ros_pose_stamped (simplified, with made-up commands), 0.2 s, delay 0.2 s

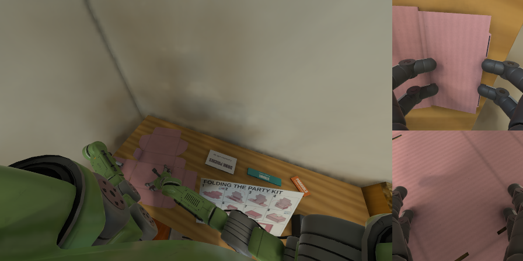R 309 282 26, 33 56 -76, 86 -51 1, 126, tips 18 -74 147, 18 74 147, -18 74 146, -18 -73 147. L 314 586 29, 0 19 -98, 1 98 19, 52, tips 18 36 133, 18 -33 132, -18 -33 132, -18 35 132. Base. Camera 101 14 839, 59 9 -80, 16 -99 0
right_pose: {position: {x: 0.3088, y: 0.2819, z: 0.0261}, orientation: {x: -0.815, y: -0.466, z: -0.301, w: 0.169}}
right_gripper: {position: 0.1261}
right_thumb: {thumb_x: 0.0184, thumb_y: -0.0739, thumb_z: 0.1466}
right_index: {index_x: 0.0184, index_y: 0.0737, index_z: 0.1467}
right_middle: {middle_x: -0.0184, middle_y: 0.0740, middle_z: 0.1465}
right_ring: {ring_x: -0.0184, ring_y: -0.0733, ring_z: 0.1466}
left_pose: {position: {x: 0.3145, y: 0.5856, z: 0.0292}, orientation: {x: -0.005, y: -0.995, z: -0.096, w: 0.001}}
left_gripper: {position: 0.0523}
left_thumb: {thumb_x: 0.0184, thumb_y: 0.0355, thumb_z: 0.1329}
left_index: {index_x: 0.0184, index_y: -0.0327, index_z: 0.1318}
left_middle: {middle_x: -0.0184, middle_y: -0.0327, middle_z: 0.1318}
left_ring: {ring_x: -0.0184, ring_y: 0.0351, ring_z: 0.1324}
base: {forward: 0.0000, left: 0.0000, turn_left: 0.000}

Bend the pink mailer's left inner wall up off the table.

right_pose: {position: {x: 0.3085, y: 0.2794, z: 0.0156}, orientation: {x: -0.817, y: -0.464, z: -0.299, w: 0.169}}
right_thumb: {thumb_x: 0.0184, thumb_y: -0.0738, thumb_z: 0.1467}
right_index: {index_x: 0.0184, index_y: 0.0736, index_z: 0.1467}
right_middle: {middle_x: -0.0184, middle_y: 0.0628, middle_z: 0.1507}
right_ring: {ring_x: -0.0184, ring_y: -0.0634, ring_z: 0.1498}
left_pose: {position: {x: 0.3135, y: 0.5675, z: 0.0401}, orientation: {x: -0.005, y: -0.979, z: -0.206, w: 0.002}}
left_gripper: {position: 0.0363}
left_thumb: {thumb_x: 0.0184, thumb_y: 0.0255, thumb_z: 0.1288}
left_index: {index_x: 0.0184, index_y: -0.0336, index_z: 0.1317}
left_middle: {middle_x: -0.0184, middle_y: -0.0336, middle_z: 0.1317}
left_ring: {ring_x: -0.0184, ring_y: 0.0267, ring_z: 0.1294}
base: {forward: 0.0000, left: -0.0001, turn_left: 0.000}
